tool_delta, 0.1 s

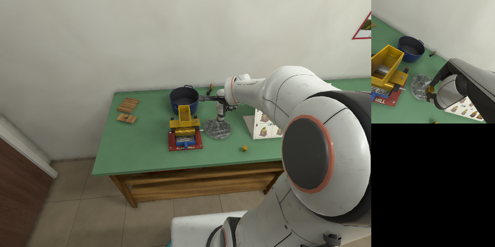R 161 586 568, 2 100 0, 11 0 99, 9, tips 22 46 176, 23 87 178, 9 64 89, -15 61 80, -31 59 72. Base. Head -5 48. Camera 767, 0 74 67, 100 0 0

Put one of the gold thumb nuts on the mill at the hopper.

R543499483501501481491t501513497i501488496m500499500r500501500l501500501 B500500500
